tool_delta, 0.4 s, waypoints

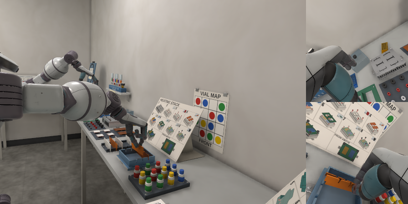R -51 362 936, 15 99 1, 94 -14 31, 0, tips 21 50 152, 25 68 154, 9 56 78. L -505 170 1591, 0 100 0, -84 0 -55, 119, tips 22 14 152, 30 -130 154, 6 -130 154. Base. Camera 458, 1 16 99, 100 -5 0

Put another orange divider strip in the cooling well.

R501495523499499501500t501510497i502492497m500500500 L500500500 B500500500
